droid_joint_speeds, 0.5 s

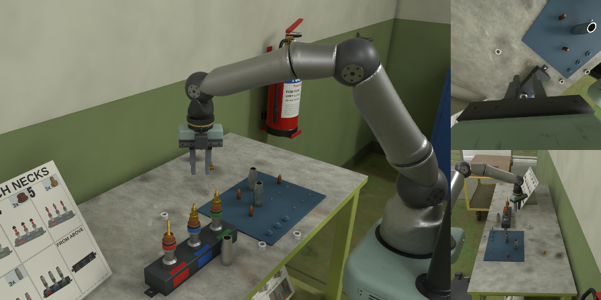R joints -52 31 -33 86 18 69 62, 527 268 999, 0 0 -100, -72 -69 0, 26. Torso joints 462. Base. Camera -137 1035 1525, 55 -72 -42, -79 -61 2

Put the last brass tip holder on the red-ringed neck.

[0.65, 0.12, 0.37, -0.09, -0.14, -0.12, -1.82, 0.76, 0.000, 0.000, 0.000, 0.000]
